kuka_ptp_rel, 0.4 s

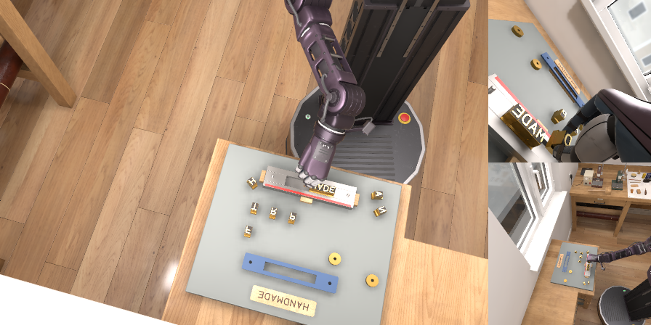R joints -14 26 -7 115 -12 -63 34, 396 -285 89, 10 -25 -96, 96 -23 16, 7, tips 13 25 105, 13 50 106, 5 38 53, -9 35 47, -18 35 43. Torso joints 834. Base. Camera 722 -423 1071, -35 0 -94, -2 100 0

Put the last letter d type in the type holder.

PTP_REL {A1 -0.27, A2 -1.33, A3 0.18, A4 -1.66, A5 -2.00, A6 1.89, A7 1.37}
GRIP(0.0)
